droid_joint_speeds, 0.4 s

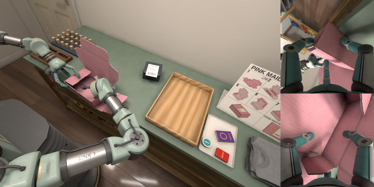R joints 71 43 -79 113 -137 65 -130, 544 -77 38, 43 49 -76, 88 -4 47, 93, tips 0 -47 145, 47 27 147, -53 33 146. L joints 94 48 -109 105 -66 48 87, 478 94 61, -1 -70 -71, 43 64 -64, 85, tips 0 51 147, 43 -24 146, -44 -29 147. Torso joints 272. Base. Camera 198 -498 680, 54 25 -80, 50 -87 7

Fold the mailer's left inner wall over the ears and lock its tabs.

[0.00, 0.00, 0.00, 0.00, 0.00, 0.00, 0.00, 0.32, 0.000, 0.000, 0.000, 0.000, 0.000, 0.000, 0.000, 0.000, 0.000, 0.16, -0.45, -0.13, -0.65, 0.31, 0.93, 0.18, 0.43, 0.000, 0.000, 0.000, 0.003, -0.002, 0.002, 0.000, 0.011, -0.001, 0.001, 0.000, 0.000, 0.000]
